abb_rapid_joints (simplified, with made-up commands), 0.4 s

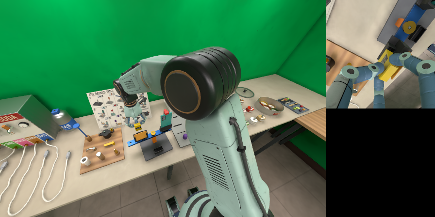R joints -24 23 92 -4 59 -159, 461 206 1012, -2 -1 -100, -100 -9 2, 20, tips 0 -2 143, 24 11 146, -24 10 146. Torso joints 269. Base. Head -19 46. Camera 49 184 1520, 66 -23 -72, -32 -95 0
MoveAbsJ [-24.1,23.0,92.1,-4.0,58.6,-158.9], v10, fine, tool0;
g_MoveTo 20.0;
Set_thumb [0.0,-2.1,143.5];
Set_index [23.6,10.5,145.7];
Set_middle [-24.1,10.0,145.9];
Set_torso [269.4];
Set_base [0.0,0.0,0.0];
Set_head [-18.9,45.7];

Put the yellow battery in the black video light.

MoveAbsJ [-23.4,24.7,94.1,-2.2,56.5,-161.3], v80, fine, tool0;
g_MoveTo 5.2;
Set_thumb [0.0,-2.0,143.5];
Set_index [14.9,9.1,142.9];
Set_middle [-15.2,8.3,143.1];
